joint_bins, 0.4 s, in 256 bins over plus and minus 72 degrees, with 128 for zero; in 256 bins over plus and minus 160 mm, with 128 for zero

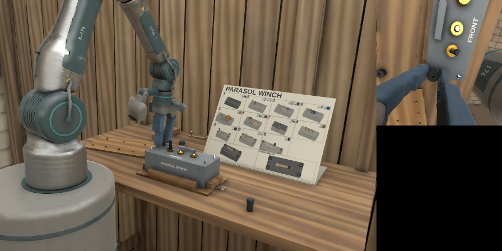R joints -3 16 130 -1 39 -92, 402 21 98, -8 -1 -100, -99 -10 8, 26. Torso joints 169. Base. Camera -322 -802 465, 70 66 -27, 70 -72 4

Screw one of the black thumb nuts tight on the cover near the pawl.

130 128 129 139 125 205 60 128 128 128 128
